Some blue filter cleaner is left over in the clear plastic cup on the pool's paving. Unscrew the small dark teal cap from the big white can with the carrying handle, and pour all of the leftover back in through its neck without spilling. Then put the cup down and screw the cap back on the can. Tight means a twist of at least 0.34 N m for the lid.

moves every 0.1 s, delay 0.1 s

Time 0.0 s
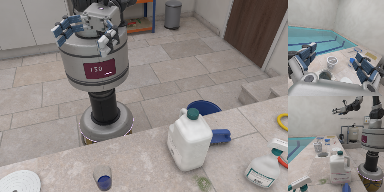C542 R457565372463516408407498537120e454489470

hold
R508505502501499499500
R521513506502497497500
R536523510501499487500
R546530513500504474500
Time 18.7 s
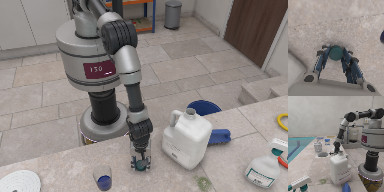C542 R495719382500600500400500504045e478582415

R500470500500500501523
R500453499498502506500
R498445500496503513518
R495448499491505518500
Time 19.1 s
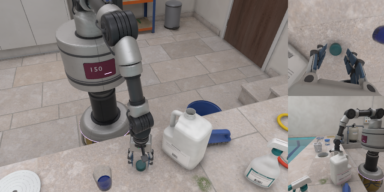C542 R495709382497600499400497505071e479572415

R491457498487506521500
R486465496482506521510
R480468493477505520500
R474473491473504518517
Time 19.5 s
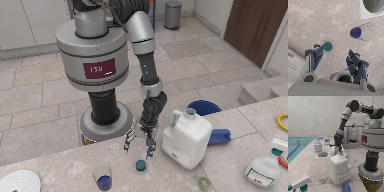C542 R492691382471594484405473515084e488557422

R468481489471503513500
R464490488470503508513
R468497489474502500500
R473501491478501494500
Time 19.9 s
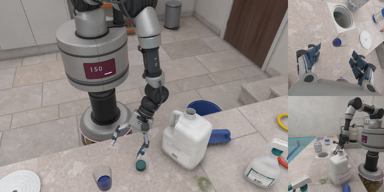C542 R479682378454576454412466532104e493556426

R475502492482500491500
R475505493484500490500
R476514493487502489500
R479522495490503488500
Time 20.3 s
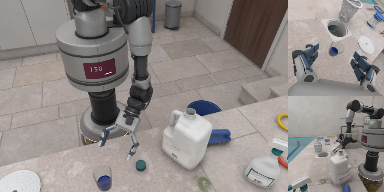C542 R469683374461565435409485540110e489560422

R487520497494502492500
R495513499497501496500
R500505499
hold
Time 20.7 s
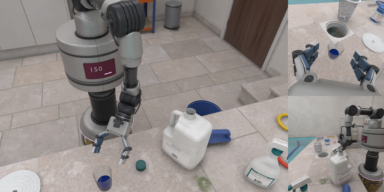C542 R463690373467563430410500543110e484568418

hold
hold
R496513494500500500497
R492527486500500500484
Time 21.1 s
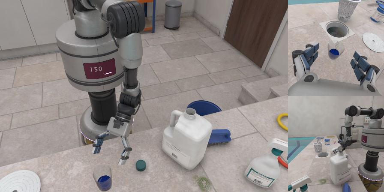C542 R463691372467563430410500543110e484569418

R489542480
R489547478500500500477
R490542482
R493532487
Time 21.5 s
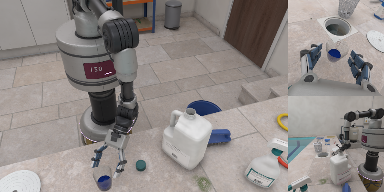C542 R459705365466563430410500544090e478583416

R497517493
R499506498
hold
R500500500500499500482
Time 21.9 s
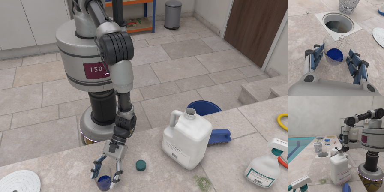C542 R458714362466563430410500543083e475592416

hold
hold
hold
hold
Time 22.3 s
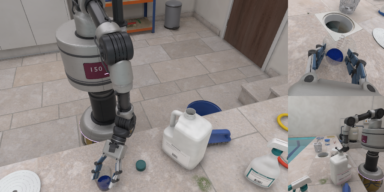C542 R458714362467563429410500543069e475592415

hold
hold
R500500500500500500496
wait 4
R500491500
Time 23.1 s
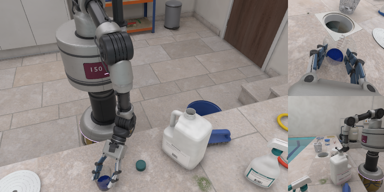C542 R457714362467563429410500543067e475592415

R501481500
R504468501
R507459503500501500500
R515451507
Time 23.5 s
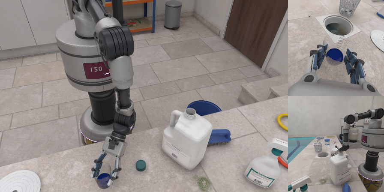C542 R458707362467563430409500542067e476585414

R523448511500502500500
R530448515500504500500
R534449516500505500500
R536451517502506499500
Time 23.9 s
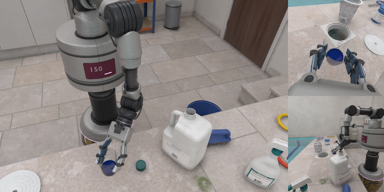C542 R466687366465563431411500545067e484565418

R537452518504506498500
R539452520508506495500
R539453521510506493500
R540454521512506491500
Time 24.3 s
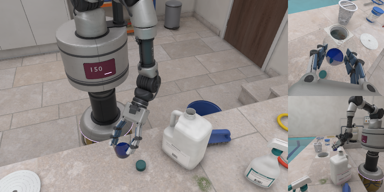C542 R481667374462568437414500552067e492544429

R543456522513506489500
R545459522513506489500
R548462523513506488500
R550466524513505488500
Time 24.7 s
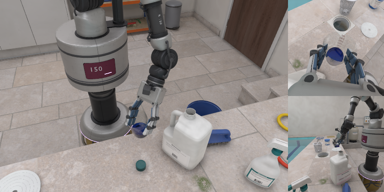C542 R497649383468582453419502559067e490525441

R553470525513505488500
R555476526513506487500
R558481527513506486500
R559487527513506486500
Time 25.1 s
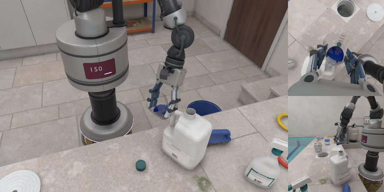C542 R517637393479593470425504566067e489517448

R560491528513506485500
R561495529513505485500
R559499528512504485500
R552509525510503487500
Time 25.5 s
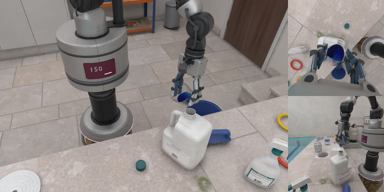C542 R540633404495599488432506573067e493518451

R542519520507502490500
R529524515504501494500
R519523510502500497500
R511517505501500498500
